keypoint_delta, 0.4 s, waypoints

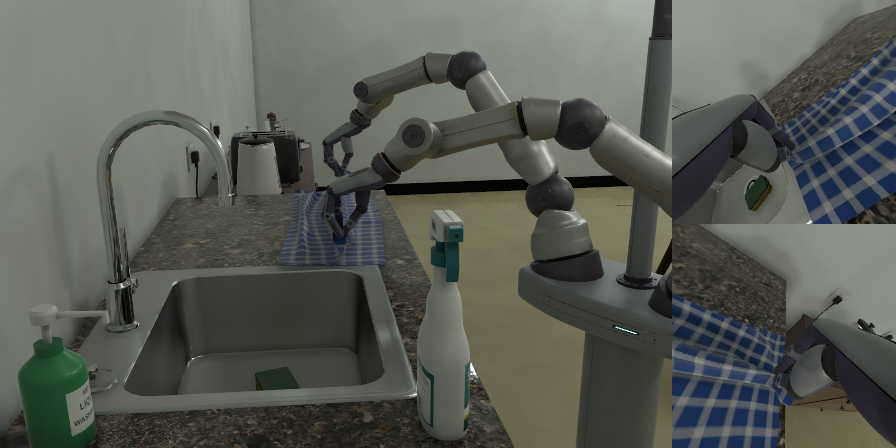R -5 405 1918, 0 100 -1, -96 0 27, 0, tips 16 41 136, 23 53 137, 6 53 138, -12 53 134. L 2 404 1335, -18 98 6, 97 19 -13, 0, tips 14 -46 135, 23 -55 138, 6 -53 136, -12 -53 133. Camera 1387, -1 28 96, 100 3 0

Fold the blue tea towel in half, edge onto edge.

R547523501499501500499500500t505535484i498479489m500487493r499501500 L527520500525502494525506496t508468483i498525488m500506497r500500500
